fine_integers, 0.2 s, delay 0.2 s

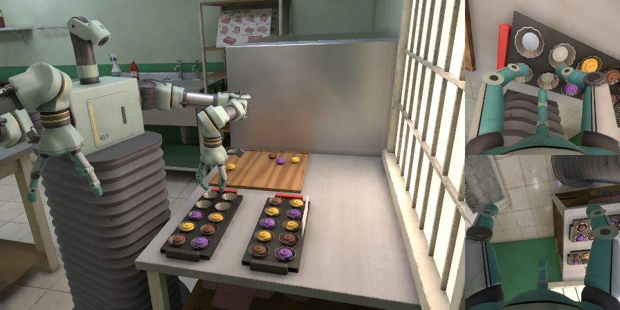R 331 -321 279, 0 0 -100, 37 93 0, 142, tips 0 -82 147, 71 41 147, -71 41 147. L 399 155 88, 0 0 -100, 92 -38 0, 50, tips 0 33 146, 28 -16 147, -29 -16 146. Base. Camera 1075 -744 623, -52 78 -35, 84 54 -5
33131,-32085,27881,-5836,-30840,1,14210,0,-8183,14667,7070,4080,14674,-7070,4081,14674,39931,15489,8802,26062,17466,-32,4974,0,3270,14630,2850,-1635,14658,-2873,-1632,14648,0,0,0

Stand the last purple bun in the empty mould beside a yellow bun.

33133,-32137,27865,-5846,-30830,18,14210,0,-8180,14669,7068,4079,14675,-7068,4079,14675,40738,26639,8829,26088,17491,-7,4984,0,3281,14628,2856,-1651,14653,-2879,-1647,14642,8,-5,-1
